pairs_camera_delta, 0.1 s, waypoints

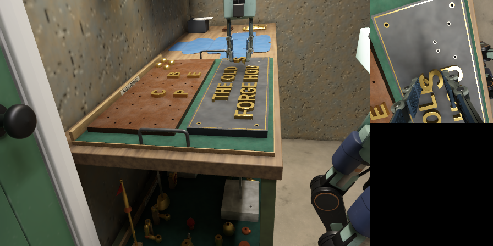R 184 -229 1002, 8 89 46, 96 5 -26, 42. Base. Camera 1202, -9 -89 -46

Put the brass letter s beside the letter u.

position x=+49 y=-9 z=+18 rotation rx=+0.0 ry=+0.4 rz=-0.4 grip=-13 | base forward=+0 left=+0 turn_left=+0.0
